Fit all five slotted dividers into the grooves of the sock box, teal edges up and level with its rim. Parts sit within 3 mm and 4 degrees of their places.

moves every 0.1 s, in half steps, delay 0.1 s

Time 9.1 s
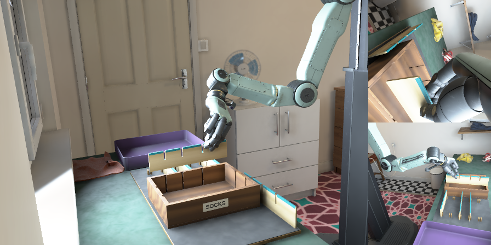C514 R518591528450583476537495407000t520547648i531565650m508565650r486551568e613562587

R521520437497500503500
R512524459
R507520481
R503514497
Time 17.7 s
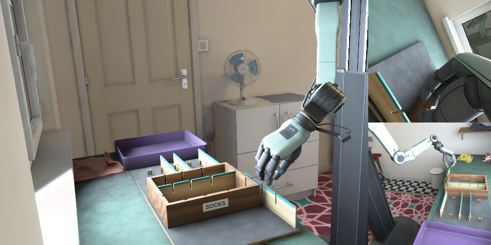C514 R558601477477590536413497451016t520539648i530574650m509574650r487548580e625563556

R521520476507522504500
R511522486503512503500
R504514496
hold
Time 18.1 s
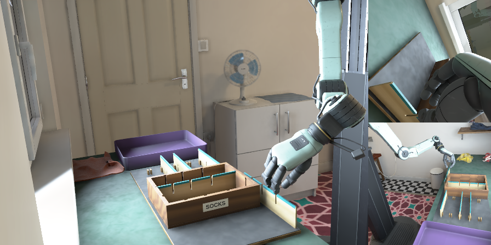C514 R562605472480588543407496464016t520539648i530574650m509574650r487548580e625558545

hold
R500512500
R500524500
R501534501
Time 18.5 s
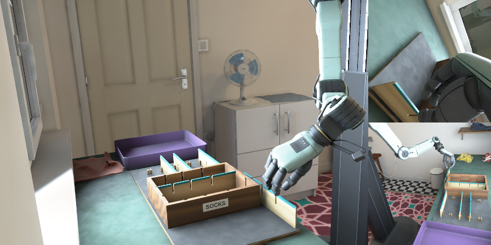C514 R562607472480588542407496464016t520539648i530574650m509574650r487548580e625558545

R500540500
R500536500
R500524500
R500512500
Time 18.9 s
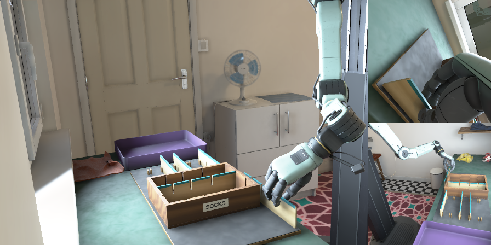C514 R562615472480588543407496464016t520539648i530574650m509574650r487548580e625558545

hold
hold
Rt500501500i500497499m500497499
Rt500504500i500493499m500494499
Ri500494500
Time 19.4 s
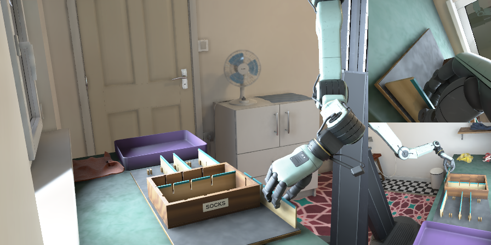C514 R562616472480588542407496464015t520539648i530573650m509573650r487548580e625558545

Rt500504500i500496500m500496500
Rt500503500i500495500m500496500
Rt500503500i500495500m500496500
Rt500504500i500495500m500495500
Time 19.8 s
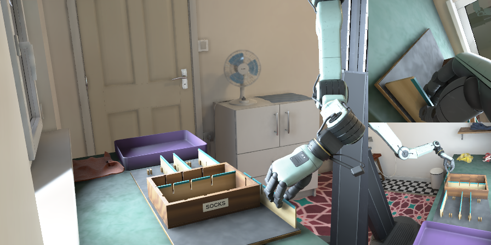C514 R562616472480588542407496464003t520544648i531566650m509566650r487548580e625558545

Rt500502499i500499499m499500500
Rt501508497i499497498m499498498r500501497
Rt501513495i498495497m499496497r500500496
Rt501513496m500495497
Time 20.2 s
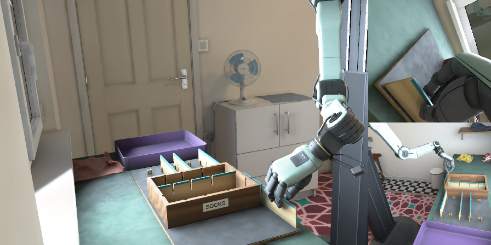C514 R562616472480588542407496464000t520545648i531564650m508565649r486549578e625558545

R500492500i499494498r500500497
R500482500m500495498r500500497
R500470500r500500497
R500466503r500501497
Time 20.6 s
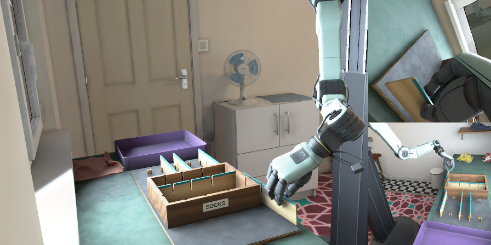C514 R562613472480588542407496464000t520546648i531564650m508565649r487549574e625558545

R500476500m499494497r500501497
R500492500
Rr500501497
hold
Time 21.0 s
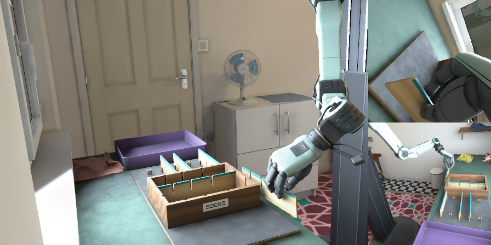C514 R562609472480588542407496464000t519546648i531564650m508565649r486550570e625558545

R500498500
R500482500r500501498
R500462500
R499442501501498499500
R496430504501494499500
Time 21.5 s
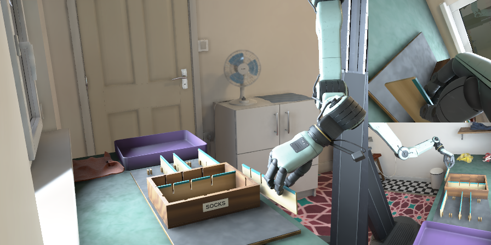C514 R562605472480588542407496464000t519546648i531564650m508565649r486551568e625558545

R488440513501484501500
R479458522501472501500
R475476523501466501500
R474488525501464501500
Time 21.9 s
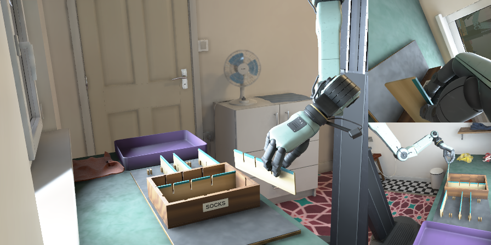C514 R559592474474588540412496452000t520546648i531564650m508565649r486551567e625560550

R474496525501464501500
R475500523500464503500
R476502525500464503500
R475500526500466503500
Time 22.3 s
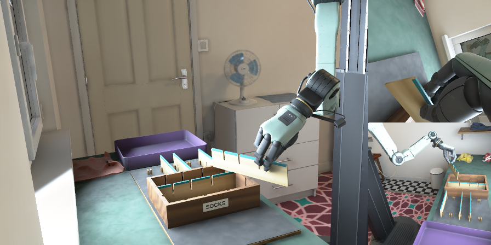C514 R553591479463588531429496429000t519546648i531564650m508565649r486551567e625564561

R474500525499466501500
R474500525499464501500
R474500525500464503500
R474500525500464503500
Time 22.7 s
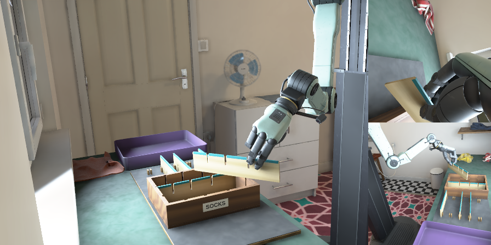C514 R547591484455587520451495413000t519546648i531564650m508565649r486551567e626567571

R474500525499466501500
R472500526500466500500
R472500526500464500500
R472500526499464501500
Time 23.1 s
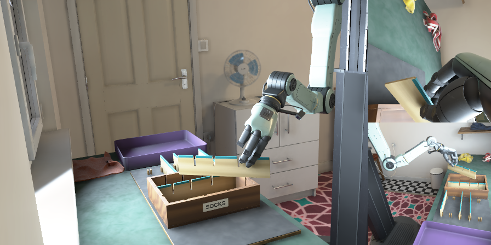C514 R541591489450587507477494403000t519546648i531564650m508565649r486551567e626568577

R472500526499466501500
R472502523499466501500
R472504523500464503500
R471508525501464501500
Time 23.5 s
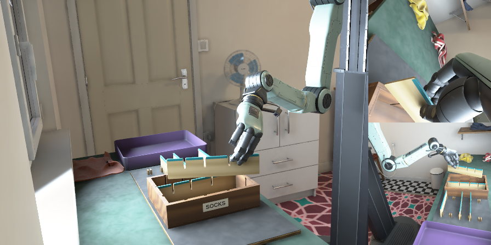C514 R536591494450586493501493400000t519546648i531564650m508565649r486551567e623568579

R471516525500466500500
R474522522500468500500
R483522515500480500500
R494518506500492500500
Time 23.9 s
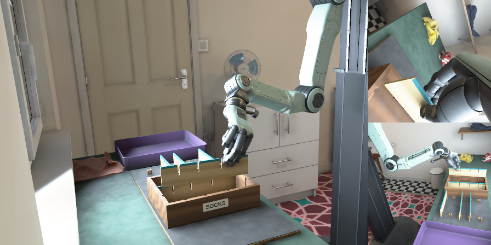C514 R529594499453585478531493405000t519546648i531564650m508565649r486551567e615566578

R501510501
hold
hold
hold
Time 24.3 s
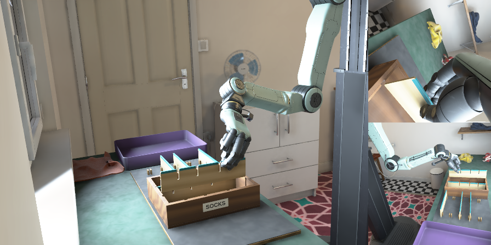C514 R528597500454585476535493407000t519546648i531564650m508565649r486551567e614566578

R499500499
R498500496499500499500
R500502497
R500506500
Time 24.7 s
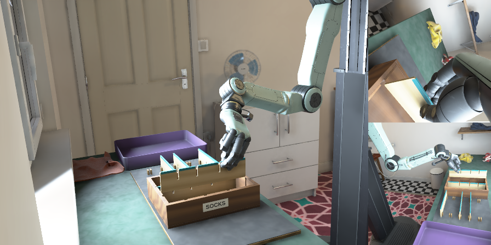C514 R528597499454586476535493406000t519546648i531564650m508565649r486551567e614566578

R504510501
R506512503
R504512501
R504514501
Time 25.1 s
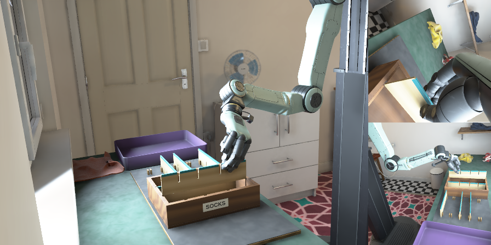C514 R529599499454586476535492407000t519546648i531564650m508565649r486551567e615566579

R501516501
R500514500500500497500
R500508500
hold
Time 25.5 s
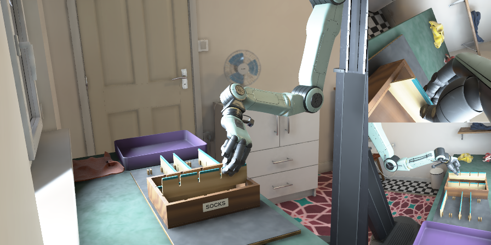C514 R529602499455586476534492406000t519546648i531564650m508565649r486551567e615566579

R500500500
hold
R500500500
R500508500
R500518500
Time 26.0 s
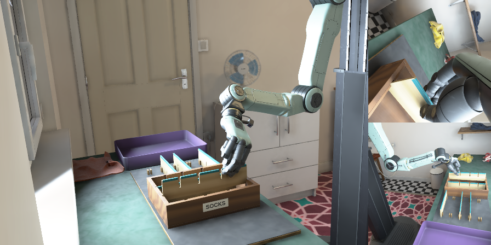C514 R529603499456586476534492407000t519546648i531564650m508565649r486551567e615566579

R500526500
R500530500
R501530501
R500528500
